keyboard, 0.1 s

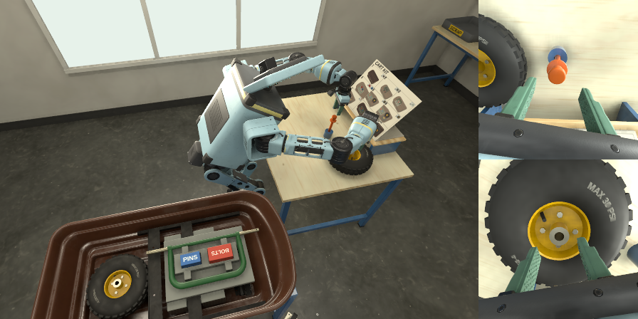R 660 1099 1007, 0 100 1, -82 -1 57, 52. L 582 1008 1215, 0 100 0, -4 0 100, 60. Base. Camera 1227, 0 77 64, 100 0 0

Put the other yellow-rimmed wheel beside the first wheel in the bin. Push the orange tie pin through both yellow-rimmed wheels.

R> f5 L> a1 f5
